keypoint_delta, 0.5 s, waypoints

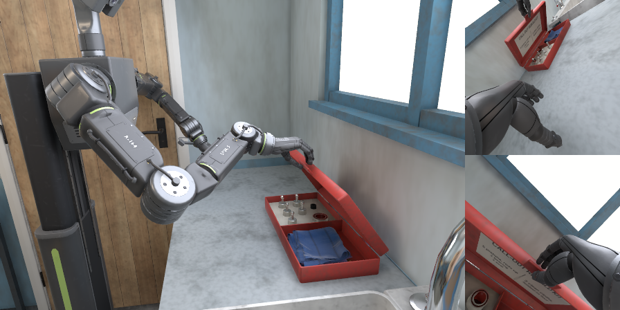R 191 284 844, 57 82 5, 82 -57 8, 13, tips 12 26 105, 17 52 106, 3 52 106, -10 53 102, -23 54 91. L -103 417 1200, 5 100 -3, -87 6 49, 72, tips 13 3 104, 17 -82 105, 4 -82 105, -10 -82 102, -24 -82 89. Base. Camera 514, -1 28 96, 100 5 0

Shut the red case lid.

R456536495536477504522476502t500501500i500500499m500500500r500500500l500500500 L500500500497500503504500498t500500501i500500500m500500500r500500500l500500500 B500500500
